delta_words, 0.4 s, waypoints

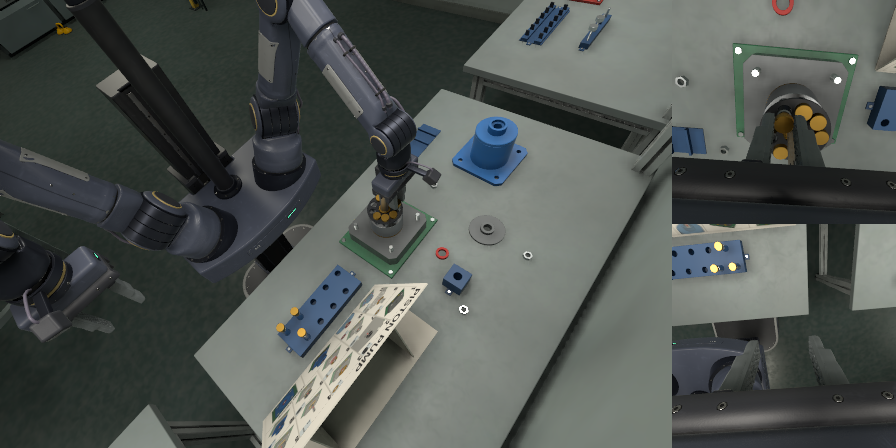R -440 446 152, 0 100 0, -66 0 -75, 50. L 18 681 464, 0 100 0, -66 0 -75, 19. Base. Camera 1649, -17 84 51, 98 19 0

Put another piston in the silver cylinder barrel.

R right 0 tipaway 0 L down 17 tipaway 0 close 10 B500500500
